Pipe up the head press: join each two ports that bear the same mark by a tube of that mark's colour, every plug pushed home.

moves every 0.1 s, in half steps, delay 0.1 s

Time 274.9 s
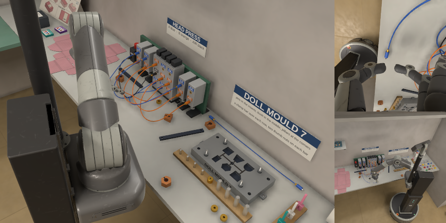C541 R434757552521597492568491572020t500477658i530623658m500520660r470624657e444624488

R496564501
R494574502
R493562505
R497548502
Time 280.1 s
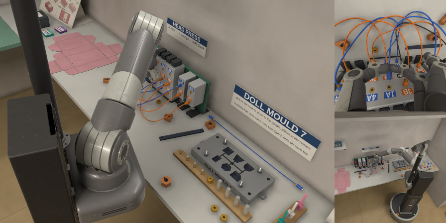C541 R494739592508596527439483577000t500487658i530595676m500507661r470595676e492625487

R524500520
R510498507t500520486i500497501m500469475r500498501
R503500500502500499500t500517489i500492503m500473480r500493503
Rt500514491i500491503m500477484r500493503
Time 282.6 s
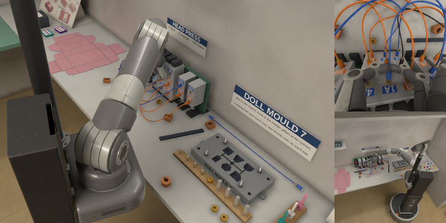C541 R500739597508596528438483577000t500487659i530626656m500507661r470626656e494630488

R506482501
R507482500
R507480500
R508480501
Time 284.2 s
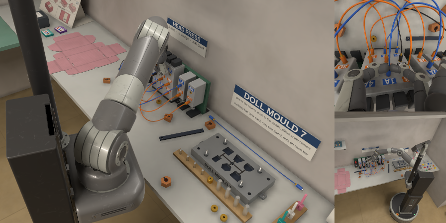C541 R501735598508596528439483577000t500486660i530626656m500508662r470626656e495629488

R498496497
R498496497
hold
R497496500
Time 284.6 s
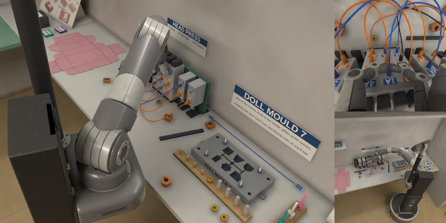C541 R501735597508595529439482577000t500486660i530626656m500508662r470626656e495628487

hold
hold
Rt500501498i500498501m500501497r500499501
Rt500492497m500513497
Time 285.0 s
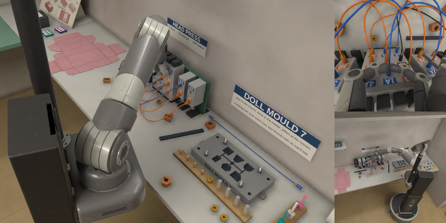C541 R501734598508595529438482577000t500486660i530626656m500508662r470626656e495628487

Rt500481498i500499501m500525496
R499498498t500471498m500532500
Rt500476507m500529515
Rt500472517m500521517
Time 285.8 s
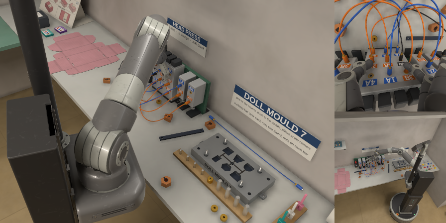C541 R501733596508595529438482576092t500433676i530625657m500549678r470625657e495626487

Rt500486499m500551494
Rm500552490
R490510520m500553487
Rt500498500m500555484
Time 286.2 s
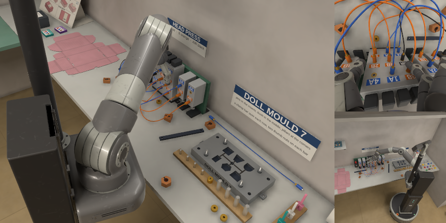C541 R502733595508595530438481576111t500420676i530625657m500554682r470625657e496625486

Rm500558482
Rt500499500m500561479
Rm500563477
Rt500501500m500565475
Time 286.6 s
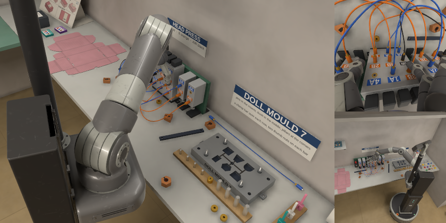C541 R503733594508595529438482576115t500419676i530625657m500557681r470625657e496625486

Rm500566474
R484506526
hold
hold
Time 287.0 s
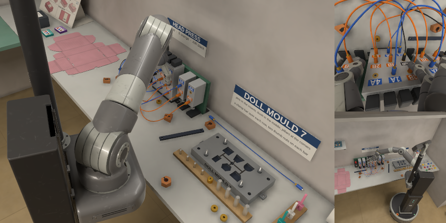C541 R503733594508595529438482576117t500420676i530625657m500560680r470625657e496625486

hold
R483504527
hold
hold
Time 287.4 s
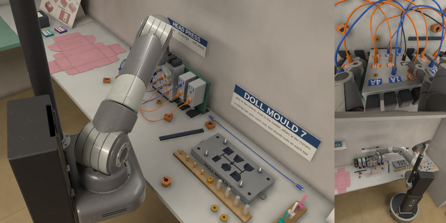C541 R503733594508595529438482576117t500420676i530625657m500560680r470625657e497625486

hold
hold
hold
hold
hold
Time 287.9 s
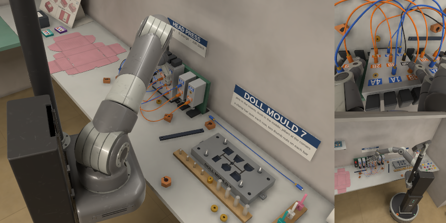C541 R503733594508595529438482576117t500420676i530625657m500560680r470625657e496625486

hold
hold
hold
hold
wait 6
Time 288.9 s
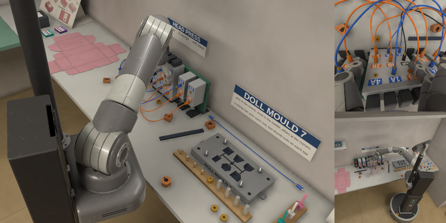C541 R503733594508595529438482576118t500420676i530625657m500561680r470625657e497625486

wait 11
R483504527
R479494522
R472482515
R453468499
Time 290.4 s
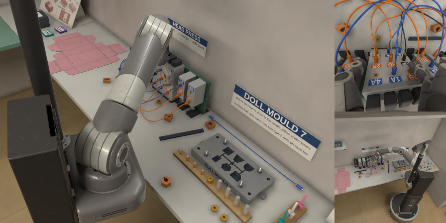C541 R503733594508595529438482577120t500420676i530625657m500563679r470625657e496623485

R441464473m500539484
R464466432m500478511
R488464408501500502500m500468515
R529478403m500469513e533428432
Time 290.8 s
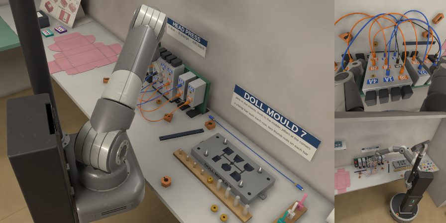C541 R493725585509595530438482576152t500420676i530625657m500604668r470625657e493608477

R563494406501500502500
R580500409501498502500
R581498407501498502500m500497501
R578498410502498503500
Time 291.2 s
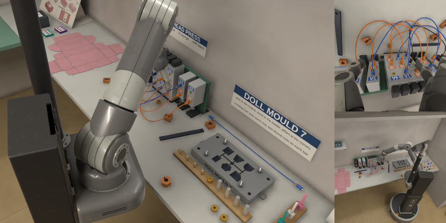C541 R507723564508594532437480575137t500419676i530625657m500580677r470625657e503597462

R577502412
R579502411501498502500
R581500410501498502500
R581498410502498503500
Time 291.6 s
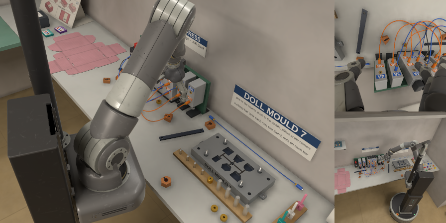C541 R524723545506594534437477574136t500419676i530625657m500579678r470625657e512591446

R581500410502498503500
R581500410
R579500411501498502500
R579502411504498502500
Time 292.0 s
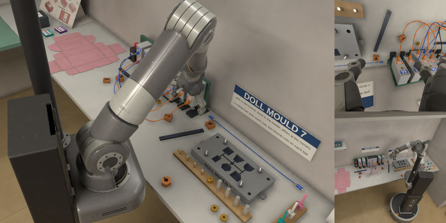C541 R541723525504593536436475573136t500420676i530625657m500579678r470625657e523590428

R580502413
R581500410501498502500
R579500411502498503500
R581500410
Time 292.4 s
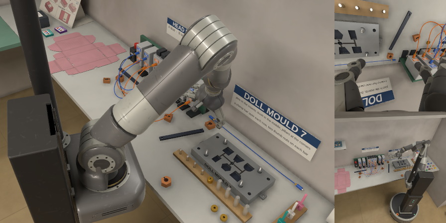C541 R559723505502592538435472571136t500420676i530625657m500579678r470625657e532593408

R581500410503500500500
R579500411504498502500
R579502411
R582502412501500502500
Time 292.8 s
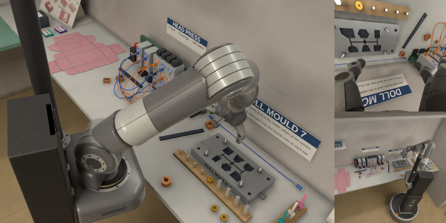C541 R576722486500591541435469569136t500420676i530625657m500579678r470625657e537599388

R583502416503498500500
R588510427504498502500
R597522443
R603536473501500502500
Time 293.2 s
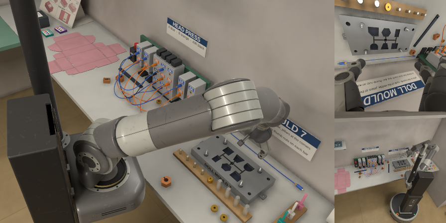C541 R595724468499590543434467567136t500420676i530625657m500579678r470625657e542610376

R606546500
R606554517500500500500
R602554525502500499500
R597552526
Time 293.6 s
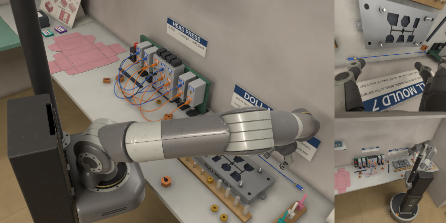C541 R619734468497590544434465566136t500419676i530625657m500579678r470625657e555630383

R590548526
R572540522
R552528517
R529512509500500497500
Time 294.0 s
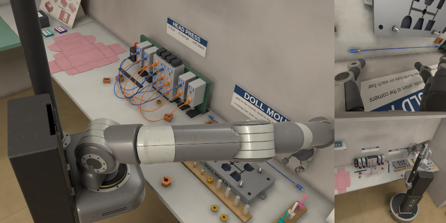C541 R636744473497590544434465566136t500419676i530625657m500579678r470625657e561646394

hold
hold
hold
R514538510
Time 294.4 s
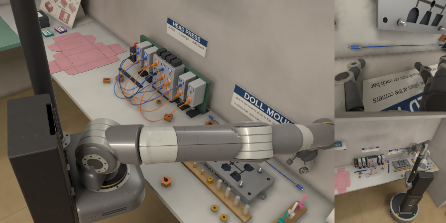C541 R639745473497590544433465566136t500419676i530625657m500579678r470625657e561647395

R527574517500502500500
R523586518
R513568511
R502548503
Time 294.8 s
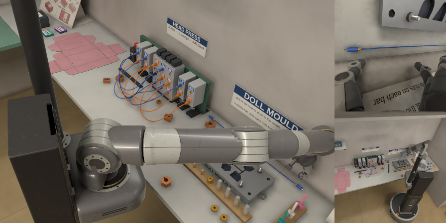C541 R643759476497590544434465566136t500419676i530625657m500579678r470625657e563662404

R501534502
R501518502499500498500
hold
hold
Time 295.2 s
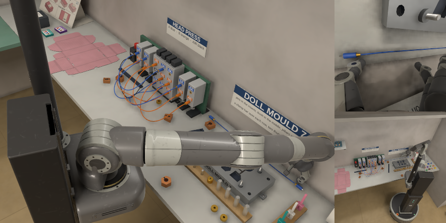C541 R643765477498590544434466567136t500420676i530625657m500579678r470625657e563664405

Rt500499500
R499504498
R489504491t500498500
R476504483
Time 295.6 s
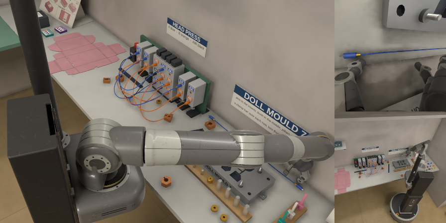C541 R642765476499590544434467567136t500420676i530625657m500579678r470625657e563663403

R464504474t500498500
R456502470e497472441
R452502468
R451502466
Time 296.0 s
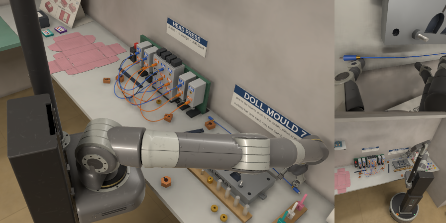C541 R634765470499590544433467567137t500418676i530625657m500579678r470625657e562656392

R449502467
R451502469
R453502469
R456504470t500501500
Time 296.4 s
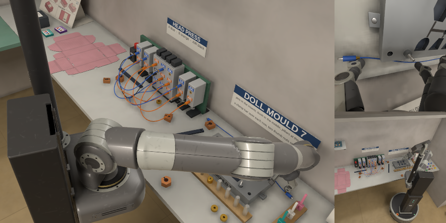C541 R624765463499590544433467567137t500418676i530625657m500579678r470625657e560648382

R464504474
R470502479
R483502490
hold
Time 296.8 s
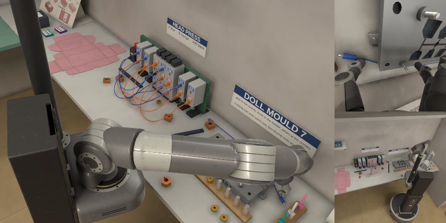C541 R618765459499590544433467567136t500419676i530625657m500579678r470625657e558645377

R501494502
R502484503
R501468502
R500456500
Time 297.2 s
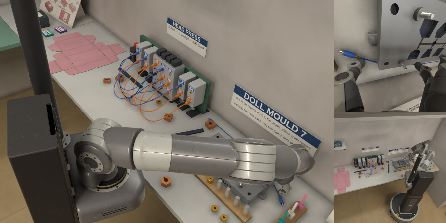C541 R618761460498590544434466567136t500419676i530625657m500579678r470625657e557643377

R499450498
R496454498
R497472500
R500490500
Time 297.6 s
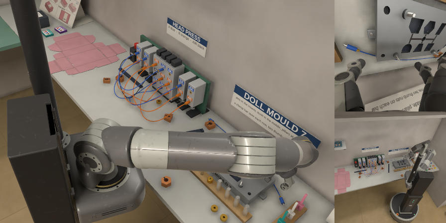C541 R618752459498590544434466567136t500419676i530625657m500579678r470625657e555636376

R500500500
hold
R499500498500502500500t500504500m500495500
R499500496500508500500t500512500m500487500
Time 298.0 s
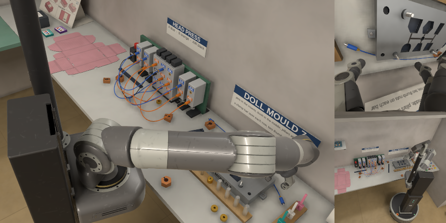C541 R618752459498590544434466567135t500420676i530625657m500578678r470625657e555636375

R500500493497514500500m500487500
R500500490497518500500t500509500m500487500
R501498492496520498500t500506500m500487500
R501498487496522498500t500505500m500487500
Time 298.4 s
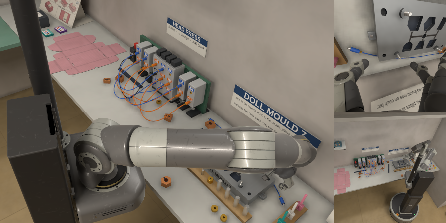C541 R618752457504591542443468576108t500431676i530625657m500562678r470625657e554632376

R501498487496526498500t500506500m500487501
R501498484494528499500t500508500m500487498
R501498484494528499500t500509500m500488494
R501498487496528501500t500510500m500488488
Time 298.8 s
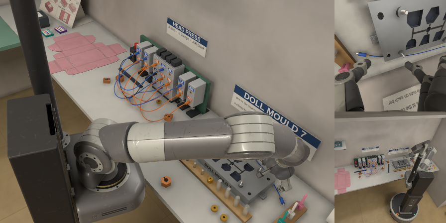C541 R619752454513592537460471587085t500438676i530625657m500546676r470625657e552624380

R500498486496530501500t500510500m500487484
R500500486494530499500t500510500m500489488
R501500484494530499500t500509498m500489493
R502498486496528501500t500511492m500490498
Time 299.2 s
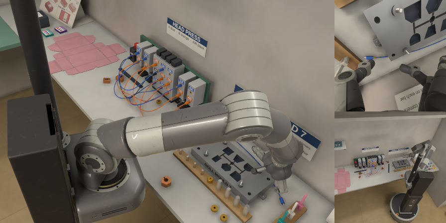C541 R619752451521593530481474595060t500448676i530625657m500531661r470625657e550616389

R501498484494528502500t500512487m500494499
R501498484494530502500t500513484m500495500
R502498486493530500500t500512488m500496500
R502500486494530502500t500509493
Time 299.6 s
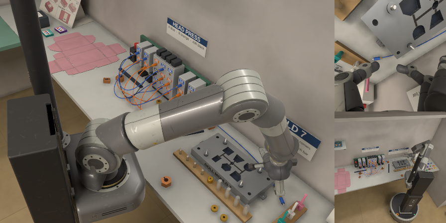C541 R620751447526594521504477597037t500464660i530625657m500524660r470625657e547611399

R502498486496530501500t500507498
R504498485494528502500t500505500
R502498486494528502500t500505501
R503500488495530503500t500503500m500498499
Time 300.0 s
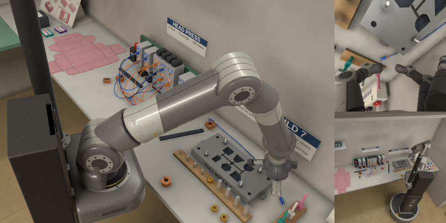C541 R620751443528595512526481595028t500471658i530625657m500522660r470625657e545608410

R503500488495530503500t500507498i500496503m500490496r500495504
R505500487495530503500t500501499i500499500m500498499r500499500
R505500487497530502500t500507497i500496503m500491496r500496504
R505502487497528502500t500501501i500503498m500505502r500503498
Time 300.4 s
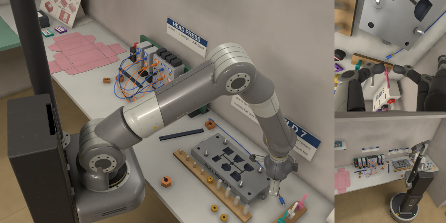C541 R621751440527596503548484586018t500475657i530622659m500517658r470623658e544608418

R505502487495528503500
R506504488495528503500
R509506491495528503500
R509508491498528504500
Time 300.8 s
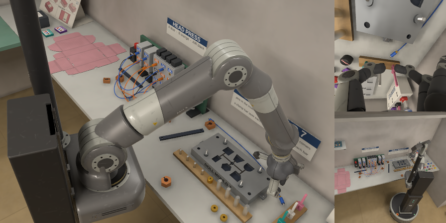C541 R623752437524597494566488574021t500476658i530625657m500521660r470625657e543610425

R511508495498526504500
R512512496498520504500
R515514504498516501500
R518516504498516501500
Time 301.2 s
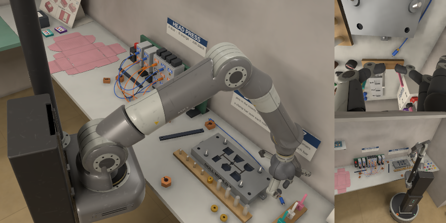C541 R626755437520597490578490562021t500476658i530624657m500521660r470625657e545615429

R516516506500514503500
R510510503498508501500
hold
hold
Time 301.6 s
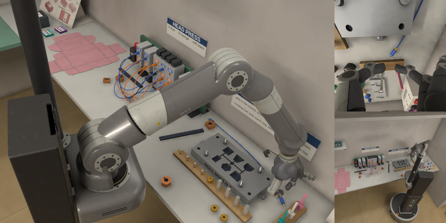C541 R628757438518597487582492557021t500476658i530624657m500521660r470625657e547619432

hold
R511532512
R520562525502498499500
R520572528
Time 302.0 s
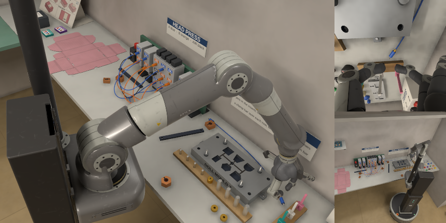C541 R630764440519597488581492557021t500476658i530624657m500521660r470625657e550626433

R514562522
R507548513
R505536507
R501524502
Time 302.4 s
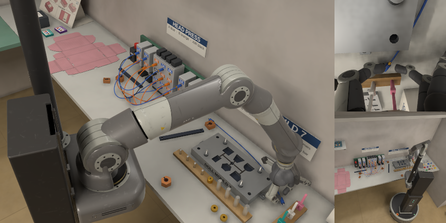C541 R632775443519597488581492557022t500476658i530624657m500521660r470625657e553636436

R500514500
hold
hold
hold
Rt500505501m500496500
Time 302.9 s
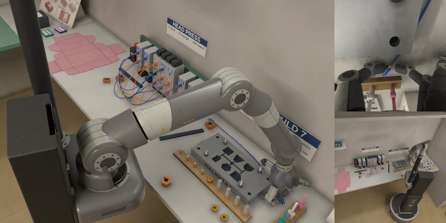C541 R632776443519597488581491558021t500477657i530624657m500521660r470625657e553637436

hold
Rm500496500
Rt500503501m500496500
Rt500502501m500496500
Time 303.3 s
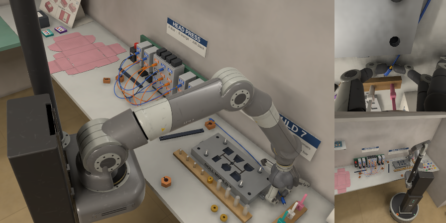C541 R632776443519597488581491558012t500482657i530624657m500517660r470625657e553637436

Rt500502501m500496500
Rt500503501m500495500
Rt500503501m500495500
Rt500502499m500494497r500499501
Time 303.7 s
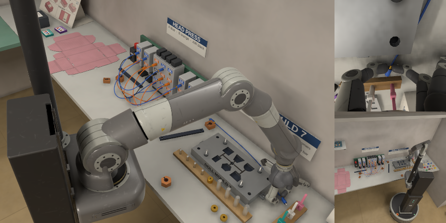C541 R632776443519597488581491558006t500484657i530624657m500513660r470625657e553637436

Rt500510494i500497503m500482488r500496503
Rt500517488i500493506m500472478r500493506
Rt500519487i500490508m500471477r500492507
Rt500518489m500473480r500492506
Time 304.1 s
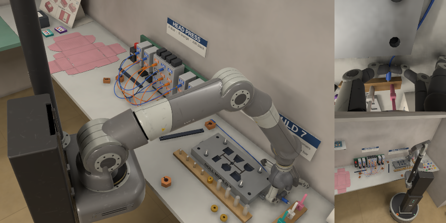C541 R632777443519597488581491558000t500486655i530619662m500508657r470619662e553637436

Rt500516491i500492506m500475483r500492506
Rt500513493i500492506m500479487r500492506
Rt500514493i500492505m500478486r500492505
Rt500515491i500492505m500476483r500492505
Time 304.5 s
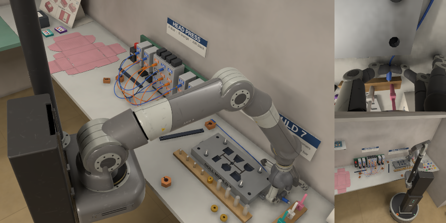C541 R632776444520597488581490558000t500487656i530613667m500508659r470610669e553637436

Rt500518489m500473480r500496502
Rt500520487i500492505m500469476r500495503
Rt500520486i500492505m500468475r500495503
R496492498t500521486r500495503
R497476495i500492505m500467474
